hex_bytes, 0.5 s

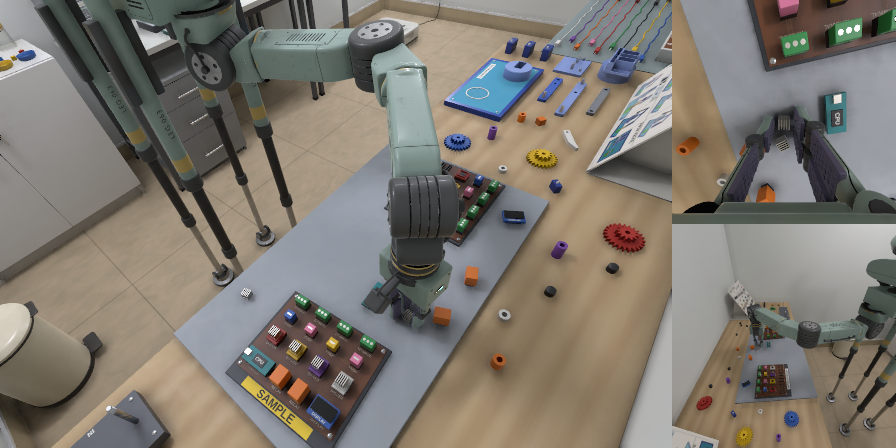R 63 538 274, 0 100 0, -66 0 75, 24. Base. Camera 570, -8 75 66, 99 10 0

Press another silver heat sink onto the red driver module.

800800800800800800F2E800800800
